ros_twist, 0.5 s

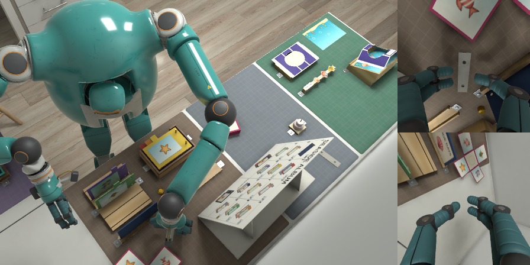R 467 -208 999, 60 15 -78, 79 0 61, 13, tips 0 -15 146, 12 15 147, -12 14 147. L 544 64 829, -1 0 -100, -47 -88 1, 34, tips 0 26 130, 12 -25 131, -12 -25 131. Base. Camera 843 -31 2016, -44 23 -87, 35 93 6

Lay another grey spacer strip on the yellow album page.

right_twist: {linear: {x: 0.000, y: 0.000, z: 0.000}, angular: {x: 0.00, y: 0.00, z: 0.00}}
right_gripper: {position: 0.013}
right_thumb: {thumb_x: 0.000, thumb_y: 0.000, thumb_z: 0.000}
right_index: {index_x: 0.000, index_y: 0.000, index_z: 0.000}
right_middle: {middle_x: 0.000, middle_y: 0.000, middle_z: 0.000}
left_twist: {linear: {x: -0.012, y: 0.004, z: -0.053}, angular: {x: 0.00, y: 0.00, z: -0.02}}
left_gripper: {position: 0.034}
left_thumb: {thumb_x: 0.000, thumb_y: 0.000, thumb_z: 0.000}
left_index: {index_x: 0.000, index_y: 0.000, index_z: 0.000}
left_middle: {middle_x: 0.000, middle_y: 0.000, middle_z: 0.000}
cmd_vel: {linear: {x: 0.000, y: 0.000}, angular: {z: 0.000}}
